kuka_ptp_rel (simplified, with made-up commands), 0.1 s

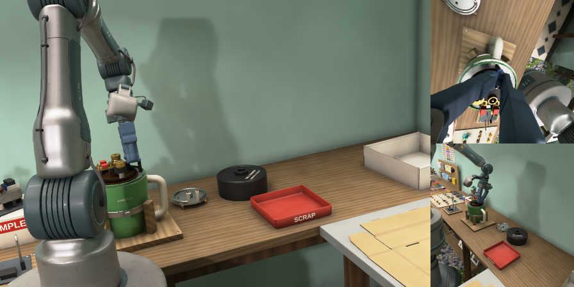R joints -5 19 109 -7 68 -110, 458 11 213, -25 -13 -96, -85 -45 28, 11. Torso joints 171. Camera -866 -457 681, 93 17 -31, 15 -98 -10

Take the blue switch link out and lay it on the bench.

PTP_REL {A1 0.00, A2 -0.23, A3 -0.10, A4 0.01, A5 0.34, A6 -0.04}
GRIP(8.1)
